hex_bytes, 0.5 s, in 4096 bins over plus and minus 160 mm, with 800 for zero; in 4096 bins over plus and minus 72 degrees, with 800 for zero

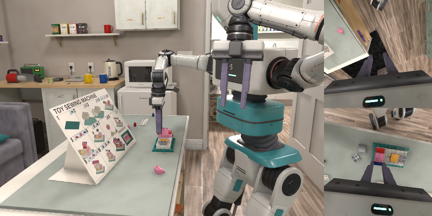R -20 407 1221, 0 100 0, -11 0 -99, 31. L 191 162 699, -9 98 -18, 90 1 -43, 41. Base. Camera 1303, 0 24 97, 100 2 0

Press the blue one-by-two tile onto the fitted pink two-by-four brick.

7FE80389C800800800D59800800800800800800ADB800800800
